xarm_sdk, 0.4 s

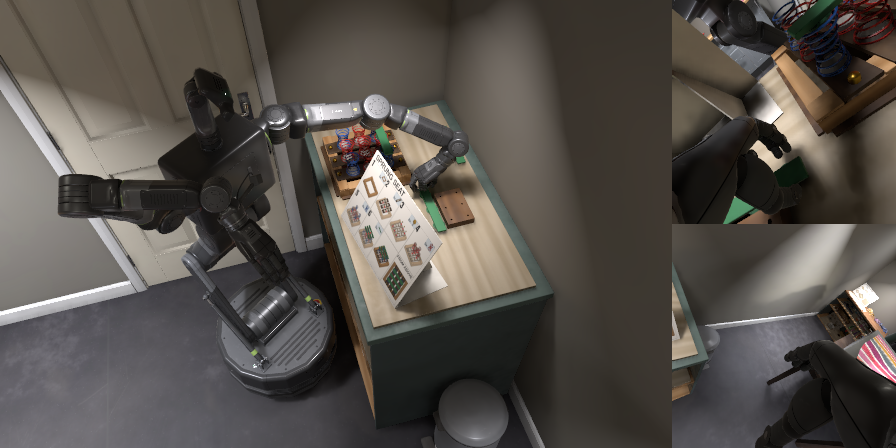R 399 -174 463, 0 0 -100, 100 0 0, 96, tips 15 -12 123, 21 106 124, 4 106 125, -13 107 122, -28 104 102. L 358 562 53, 0 0 -100, 57 82 0, 42, tips 15 -18 124, 24 -75 125, 7 -75 125, -10 -40 66, -21 -40 59. Base. Camera 1108 -592 1607, -45 42 -79, 75 66 -8
right.set_servo_cartesian([399.3, -174.1, 462.9, -179.9, -0.1, 90.0])
right.set_gripper_position(850)
right.move_thumb(15.0, -12.0, 123.1)
right.move_index(21.1, 105.6, 124.2)
right.move_middle(4.0, 106.3, 125.3)
right.move_ring(-12.5, 106.7, 121.6)
right.move_little(-28.2, 104.4, 102.2)
left.set_servo_cartesian([358.2, 562.0, 53.3, -179.9, 0.0, 145.0])
left.set_gripper_position(374)
left.move_thumb(15.0, -18.1, 124.4)
left.move_index(23.7, -75.5, 125.4)
left.move_middle(6.5, -75.3, 125.2)
left.move_ring(-9.5, -40.2, 65.9)
left.move_little(-21.5, -39.5, 59.2)
base.move(0.0, 0.0, 0.0)

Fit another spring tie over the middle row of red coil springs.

right.set_servo_cartesian([399.1, -174.2, 463.0, -179.9, -0.1, 90.0])
left.set_servo_cartesian([358.7, 562.6, 37.6, -180.1, 0.1, 145.0])
left.set_gripper_position(372)
left.move_thumb(14.9, -18.4, 124.4)
left.move_index(23.7, -75.3, 125.4)
left.move_middle(6.6, -75.2, 125.2)
left.move_ring(-9.5, -40.2, 66.1)
left.move_little(-21.3, -39.4, 58.5)
base.move(-0.1, 0.1, 0.0)
